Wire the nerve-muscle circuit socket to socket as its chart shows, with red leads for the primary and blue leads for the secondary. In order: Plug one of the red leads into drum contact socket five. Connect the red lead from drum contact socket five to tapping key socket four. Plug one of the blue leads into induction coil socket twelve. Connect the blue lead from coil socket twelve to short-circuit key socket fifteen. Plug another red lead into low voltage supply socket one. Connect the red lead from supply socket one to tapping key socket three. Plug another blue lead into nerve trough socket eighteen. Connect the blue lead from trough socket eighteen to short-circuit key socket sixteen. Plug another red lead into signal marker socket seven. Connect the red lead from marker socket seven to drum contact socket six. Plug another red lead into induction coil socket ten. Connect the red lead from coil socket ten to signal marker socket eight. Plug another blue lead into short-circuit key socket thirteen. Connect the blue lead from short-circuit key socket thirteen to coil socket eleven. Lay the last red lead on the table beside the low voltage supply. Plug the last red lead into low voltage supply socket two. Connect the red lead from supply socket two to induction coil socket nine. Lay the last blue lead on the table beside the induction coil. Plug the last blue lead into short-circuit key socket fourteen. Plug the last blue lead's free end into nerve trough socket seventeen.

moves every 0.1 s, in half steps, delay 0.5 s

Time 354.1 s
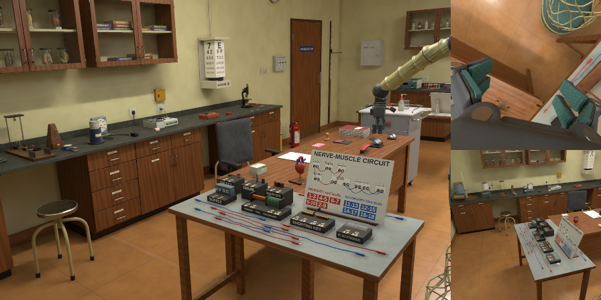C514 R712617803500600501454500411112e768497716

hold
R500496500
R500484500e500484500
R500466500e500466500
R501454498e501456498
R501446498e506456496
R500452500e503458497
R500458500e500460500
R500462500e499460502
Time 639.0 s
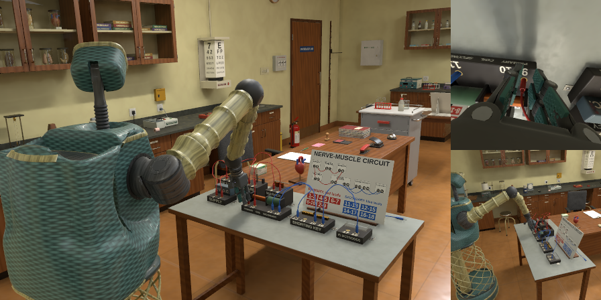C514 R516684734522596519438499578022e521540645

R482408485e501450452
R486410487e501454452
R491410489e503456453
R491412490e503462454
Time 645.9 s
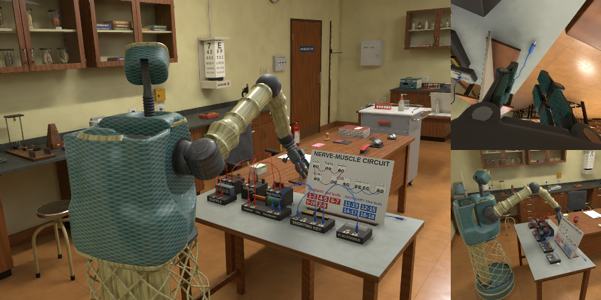C514 R607667769549580464559501581040e547541706

R501518498
R500508500
hold
hold
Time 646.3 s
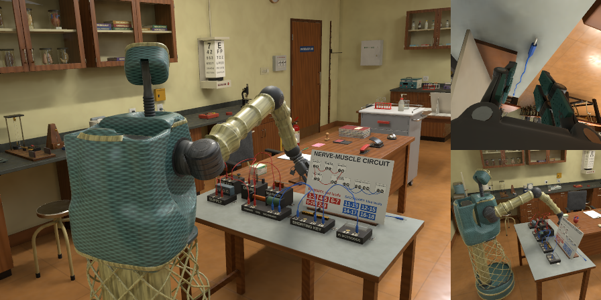C514 R616682765549577459564500577044e550554710

R498498499
hold
hold
hold
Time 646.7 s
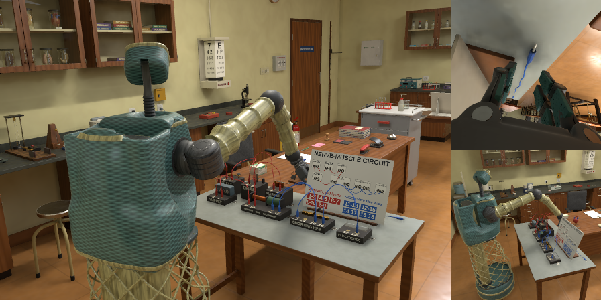C514 R617687764549576459564500577044e550558712

R501498503
hold
hold
R498500499
hold
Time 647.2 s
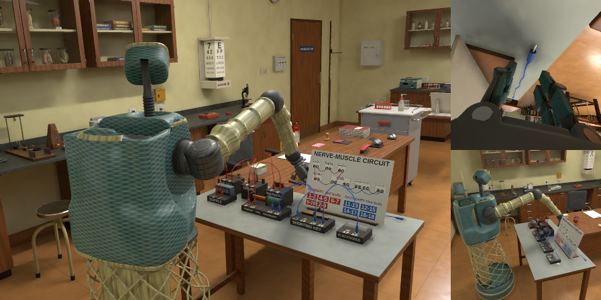C514 R617687764549577459564500577044e550558712

R501504498500500500491
R501510496
R504520493500500500476e509514499
R505530491e511520499
R505532491e508522503
R501526496e503518503
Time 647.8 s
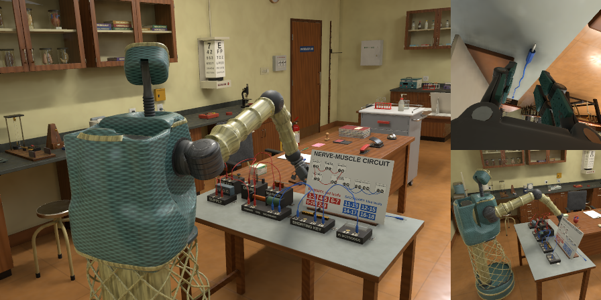C514 R617687764549577459564500577044e550558712

R501518498
R500510500
R500508500
hold
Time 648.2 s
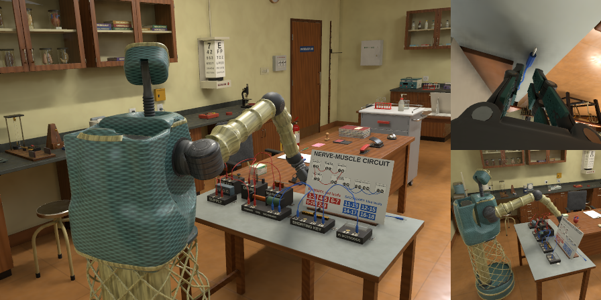C514 R618692763549577459564500577020e552561712

R500508500500500500480
hold
hold
hold
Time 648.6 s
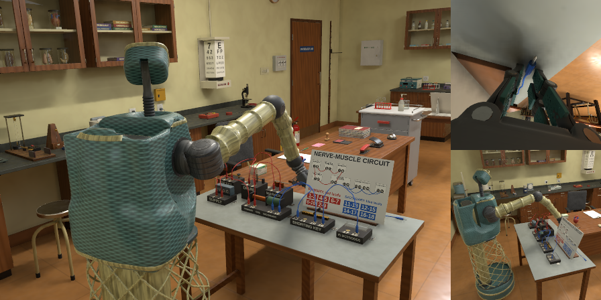C514 R618695762549576459564500577020e552564712

R503506499
R503502499
R499492502
R494482504
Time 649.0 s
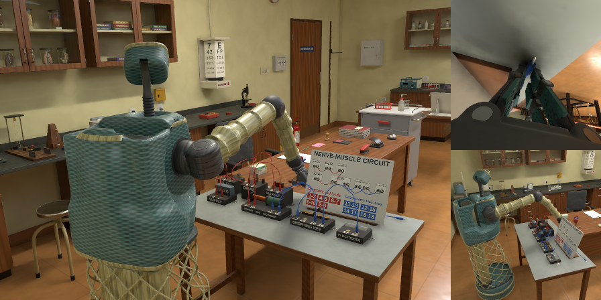C514 R618695762549576458564500577011e552565712

R484466511
R474454521
R463448530e480468502
R451446538e475468504
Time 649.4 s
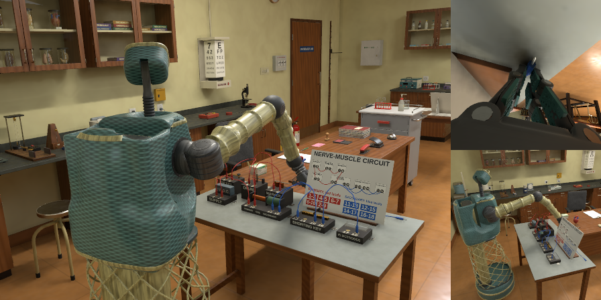C514 R618695762549577459564500577011e552564712

R442442546e468468508
R436440552e461472514
R433438555e459474516
R431442553e459478516
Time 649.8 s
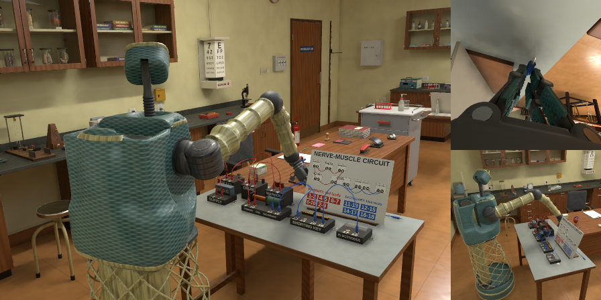C514 R614688766550577459564500577011e549559713

R431444553e459482516
R433442553e459484516
R433440555e457486515
R433440555e456488517
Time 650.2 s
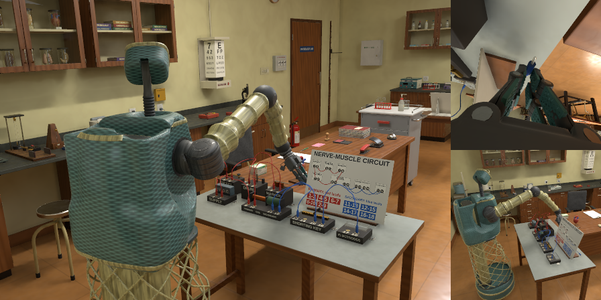C514 R602675776550577459564500577011e543552715

R431440555e456492517
R430442557e456496517
R433442555
R433442553
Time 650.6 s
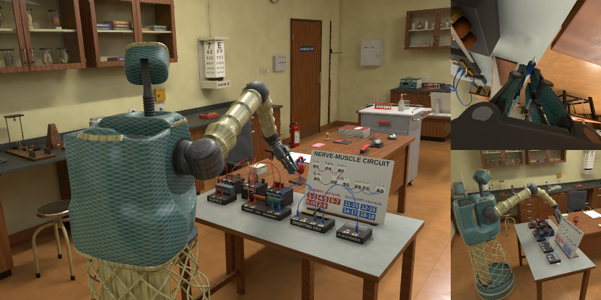C514 R587662788549577459564500577011e534548718

R434444552
R437444550e460510518
R445444545e468508514
R459444533
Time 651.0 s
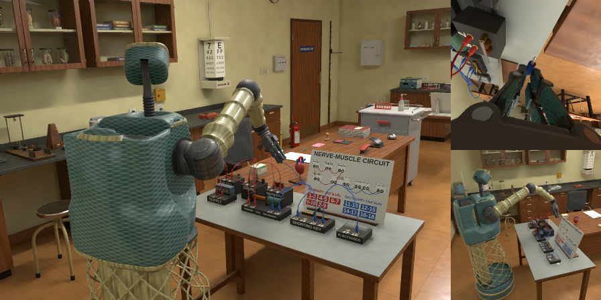C514 R572649801550577459564500577011e524546721

R480444514
R503448497
R527452477
R549456462
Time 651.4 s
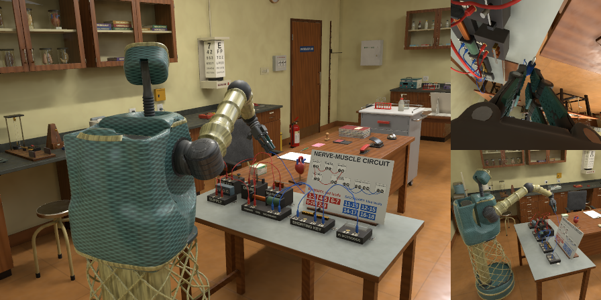C514 R557637813550577459564500577011e514546726

R546464463499500502500e532460469
R522482480
hold
hold
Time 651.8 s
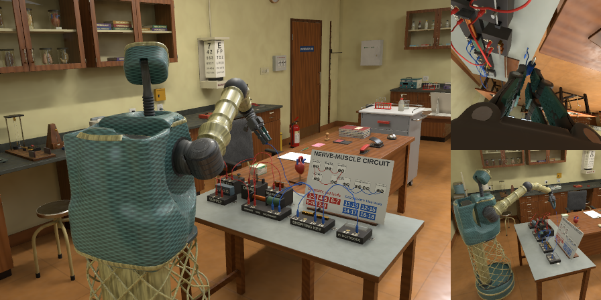C514 R555625815550576459564499577011e510544726

hold
R535482472
R567468447
R579462436e547448448
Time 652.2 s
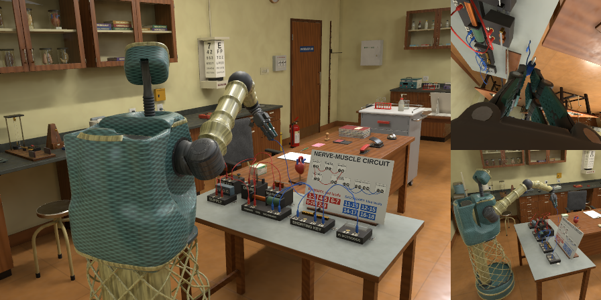C514 R562619808549577459564500577011e515536720

R576468437e547456448
R570470443e539462454
R561468451e531466458
R550458458e524468462
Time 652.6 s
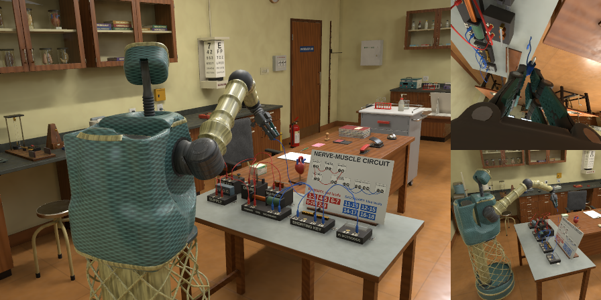C514 R567617805549576459564500577011e516534719

R539452465e516470465
R527442477e507474473
R515434488e501476477
R506428496e494478481
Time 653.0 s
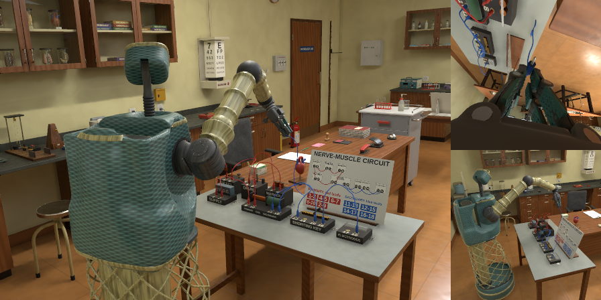C514 R583610792549577459564500577011e525524708

R501424498e491480484
R497424497e488480485
R497426497e487480487
R495426496e487480487
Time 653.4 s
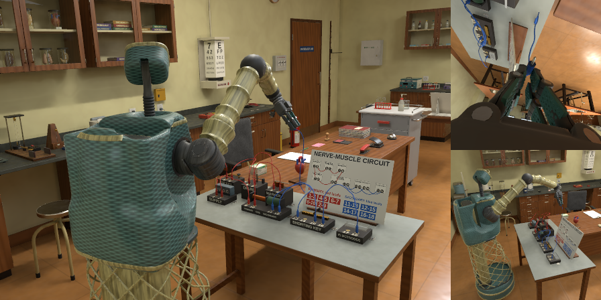C514 R591599785549577459564500577011e529517700

R495424496e488482485
R494424494e490484486
R494422494e487482487
R494424494e487484489
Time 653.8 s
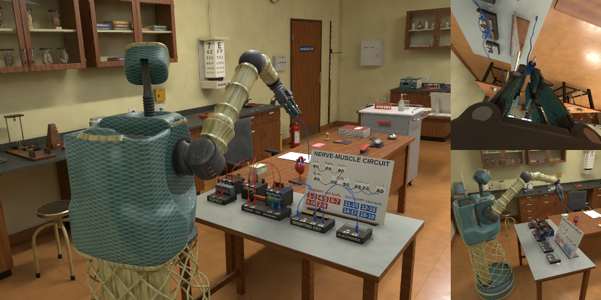C514 R591583784549577459564500577011e528512696

R494428494e486488491
R494428494e488488492
R494424492e490488492
R494424492e487492494
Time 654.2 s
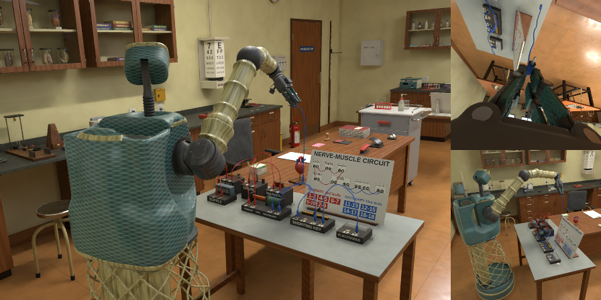C514 R590566783549577459564500577011e526508693

R492426491e489494496
R489434488
R483442482
R477454473
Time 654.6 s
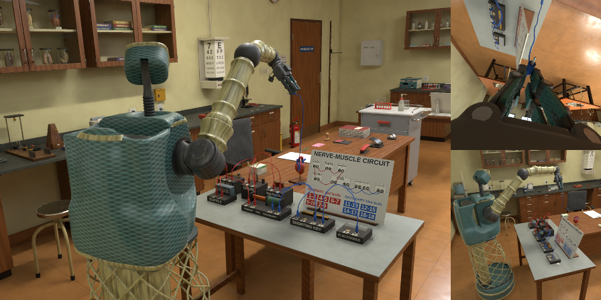C514 R589549782549577459564500577011e523505692

R470464464
R462478456
R456488449500500500500e483452437
R453492444e485452432
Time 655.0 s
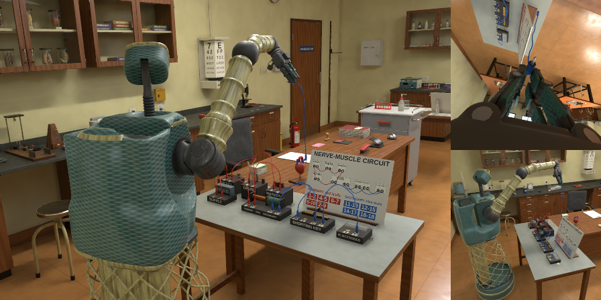C514 R587534780549577459564500577011e521502690

R452496442500500500500e480454434
R455498445e479460438
R457498452e482468447
R467498461
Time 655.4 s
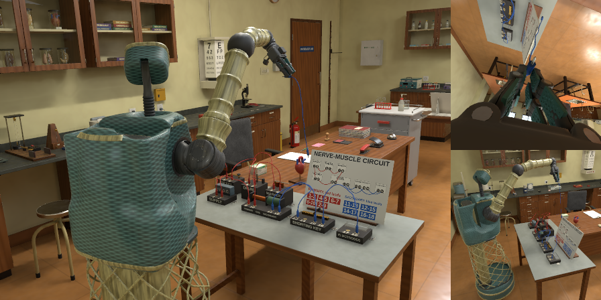C514 R580528771550576459564500577011e516494682

R474500470
R483500482
R489500488
hold
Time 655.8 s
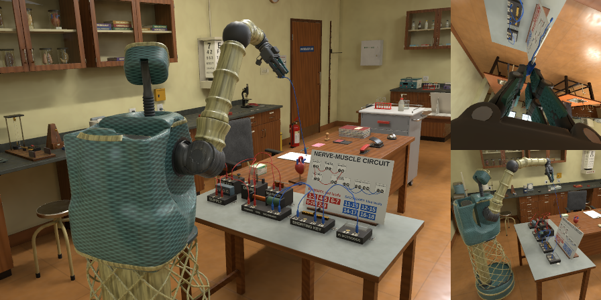C514 R570527759550576459564499577011e511484667

R498498499
hold
hold
hold
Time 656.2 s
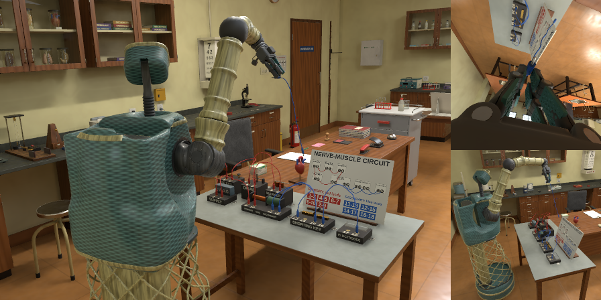C514 R565528753550576459564500577011e508480660

hold
B498500500
B489500500
B476500500
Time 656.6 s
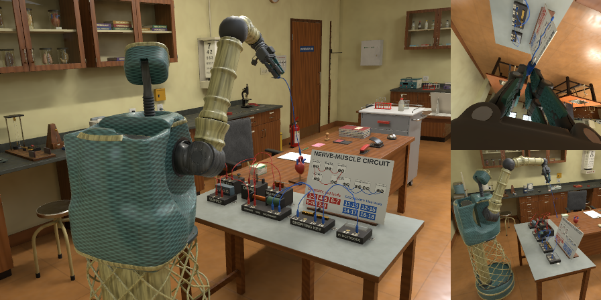C514 R565527753549576459564500577011e508479659

B464500500
B454500500
R496496494 B446500500
B441500500
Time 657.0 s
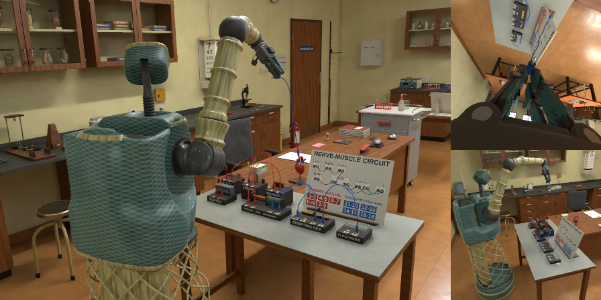C514 R565528752549576459564500577011e508479659

B438500500
B437500500
B439500500
B445500500
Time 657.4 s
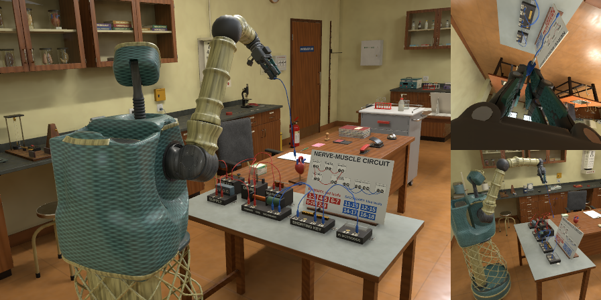C514 R557527736549576459564500577011e501479646

B453500500
B462500500
B474500500
B487500500
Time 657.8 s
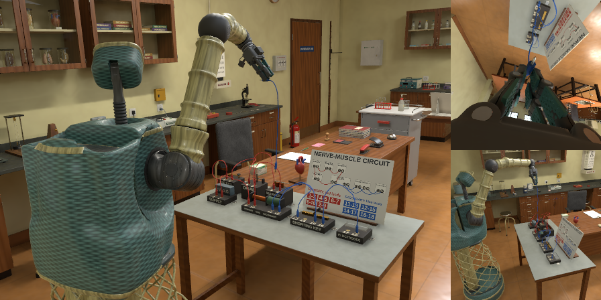C514 R545527712549576459564500577011e490479622

hold
hold
hold
hold
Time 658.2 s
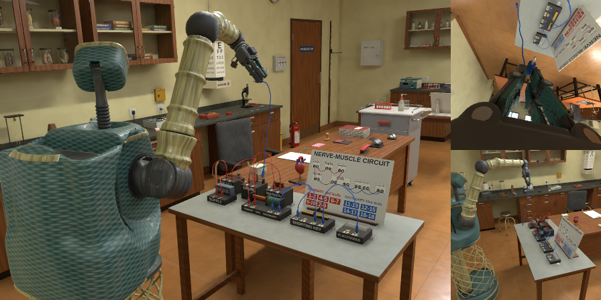C514 R537527694550577459564500577011e481479603

hold
hold
hold
hold
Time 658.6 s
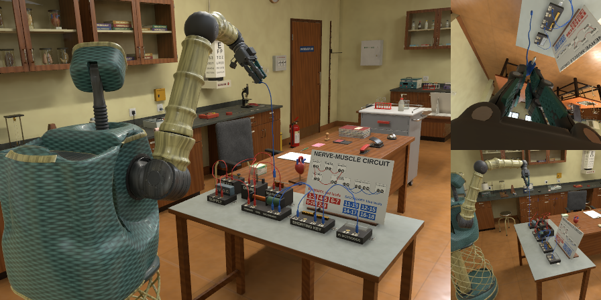C514 R537528693549576458564500577011e480479600

hold
hold
hold
hold
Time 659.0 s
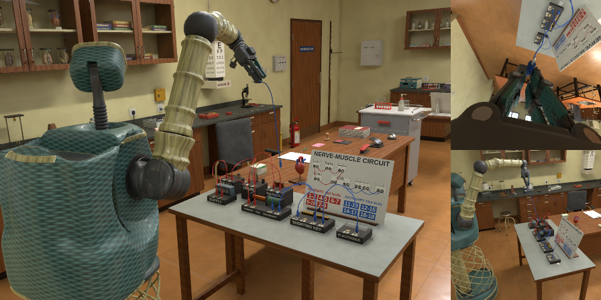C514 R537527693549576459564500577011e480479600

hold
hold
hold
hold
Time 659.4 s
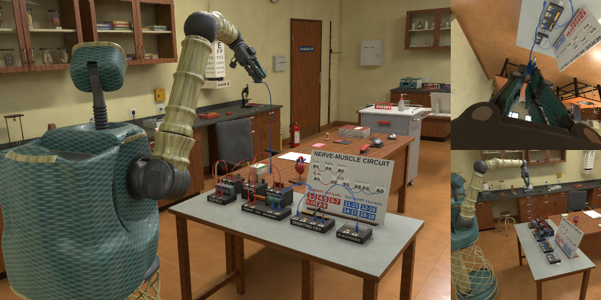C514 R536527693549576459564500577011e480479600

hold
hold
hold
hold
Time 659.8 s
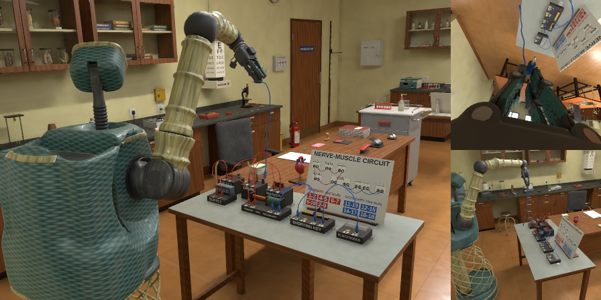C514 R537527693549576459564500577011e480479600

hold
hold
hold
hold
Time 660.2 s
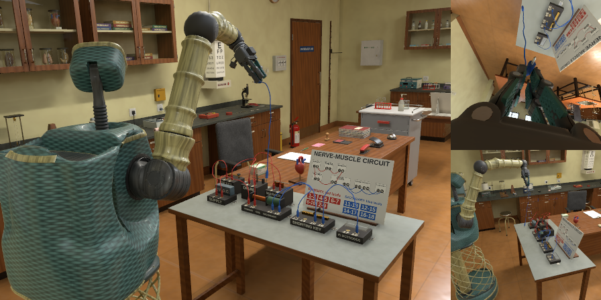C514 R537527693549576459564500577011e480479600

hold
hold
hold
hold
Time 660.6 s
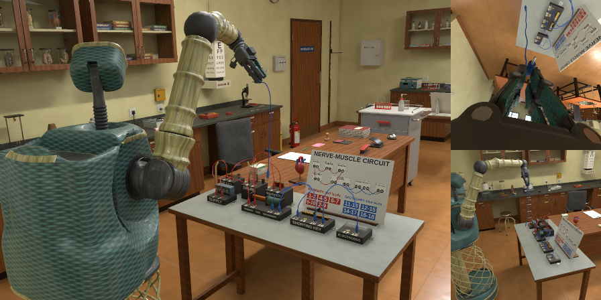C514 R537527693549576459564500577011e480479600

hold
hold
hold
hold
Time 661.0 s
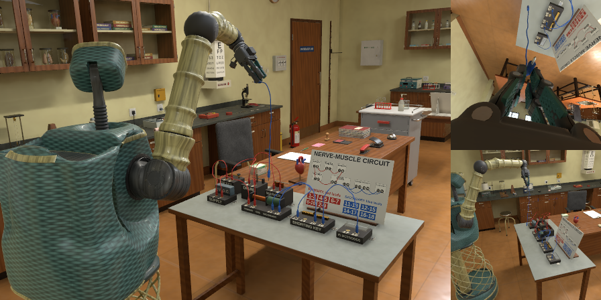C514 R537527693549576459564500577011e480479600

R501500498
R504500495
R509498492
R515498488
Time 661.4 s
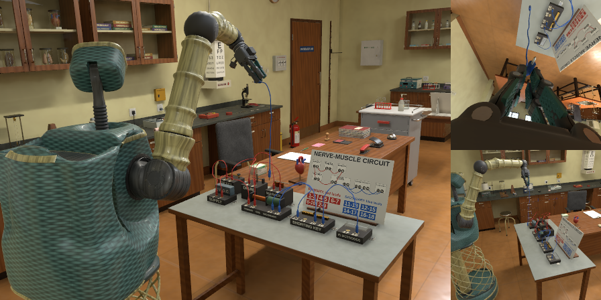C514 R537527693549576459564500577011e480479600

R518500485
R521504482
R522508478
R525516477e518498479
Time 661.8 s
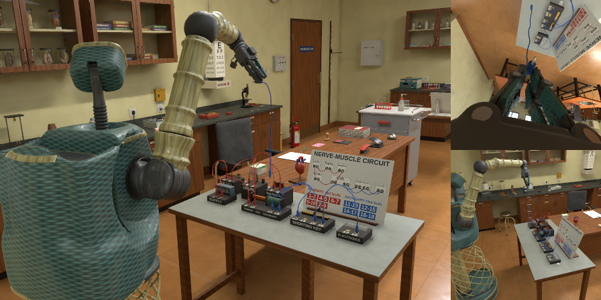C514 R537527692549576459564500577011e480479600

R526528473e523498476
R529540470e521498475
R528552467e521498475
R528562467e525500475
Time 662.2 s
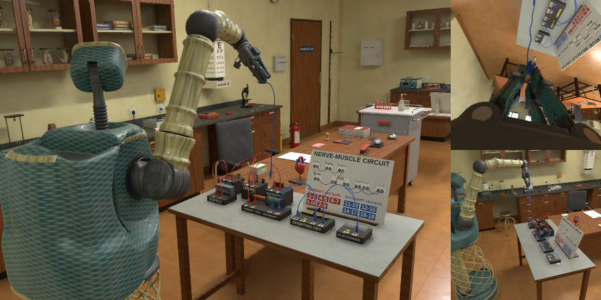C514 R542528689549576459564500577011e481479597

R529568465e525502477
R529574463e527502477
R531574464e529504478
R529574463e527504482
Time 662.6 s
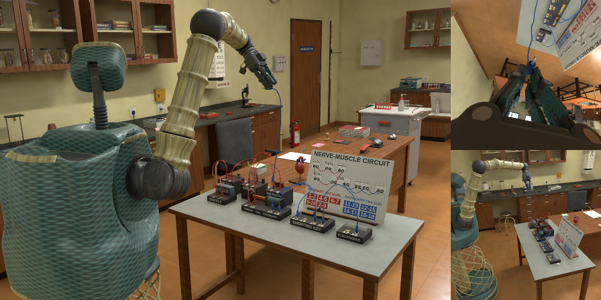C514 R548535682549576459564500577011e485478592

R529572463e527506484
R529570465e526508486
R525572468e527508488
R523572470e525510494
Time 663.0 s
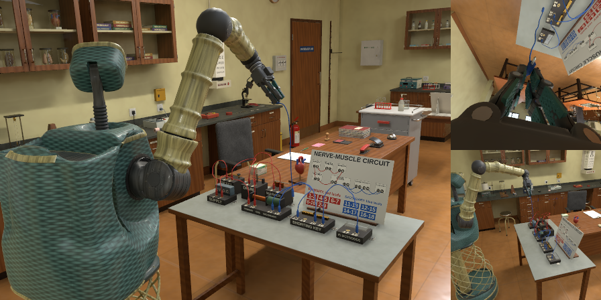C514 R554551674550576458564500577011e491479587

R516570478e523510501
R506570487500498500500e520512511
R496568499e514512522
R487562508e507512530
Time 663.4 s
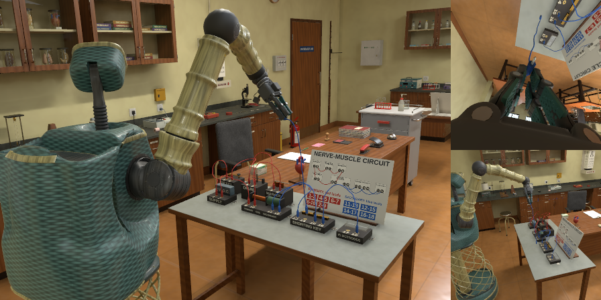C514 R561567666549576459564500577011e497480584

R474558521e502514539
R462554531e495514545
R449548540e488514553
R437544548e481514557
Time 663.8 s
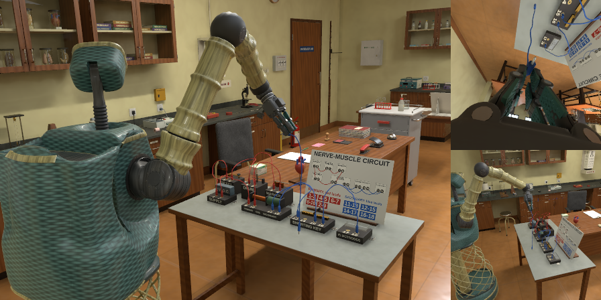C514 R564583662550576459564500577011e502482584

R431542553e477516562
R430542557e474518563
R430544559e474522563
R428548558e474526565
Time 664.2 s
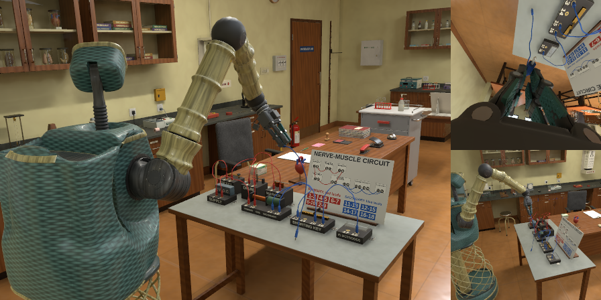C514 R558596667550576459564500577011e502485593

R428552556e473528567
R431556555e473532567
R433560553e473536567
R436564552e473540567
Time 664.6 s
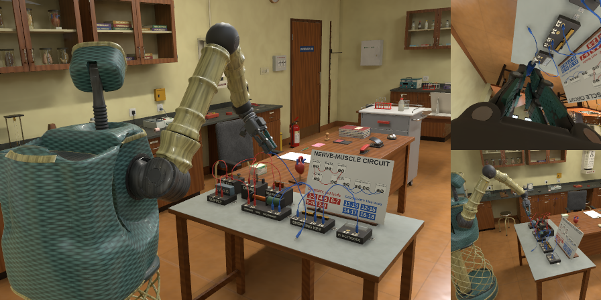C514 R543606679550576459564500577011e497489607

R439568549e475544568
R442570546e476546566
R445572543e477548562
R448574542e478552560
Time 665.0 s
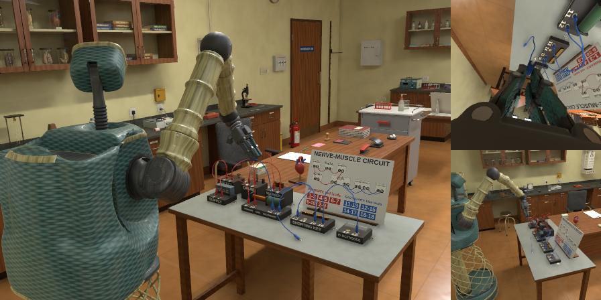C514 R528618692550576459564500577011e491495622

R451580538e478556560
R452584536e478560558
R456588536e479564556
R460590531e480568554
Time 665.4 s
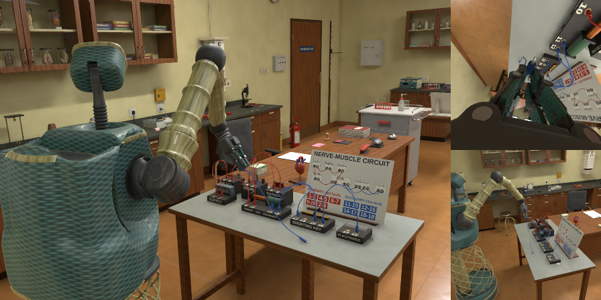C514 R515633703550576458564500577011e485505637

R463592528e483570551
R468594527502500501500e483572549
R471596524e485574545
R474594521e484574541
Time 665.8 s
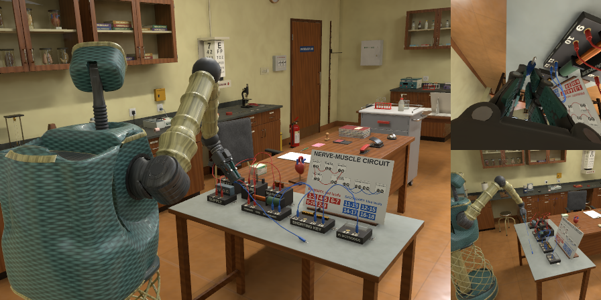C514 R504651711550576459564500577011e480518651

R478586516e488570534
R484576511
R489560507
R494544504
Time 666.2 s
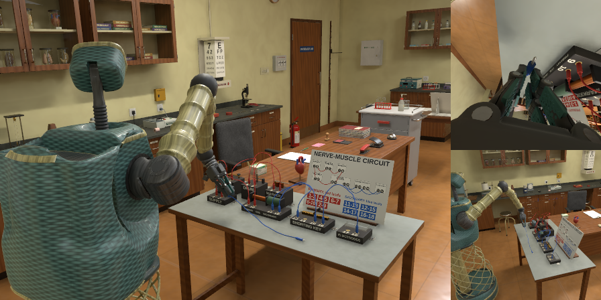C514 R497671718550576458564500577011e476534663

R497530503
R498520499
R500512500
R500506500e508506501
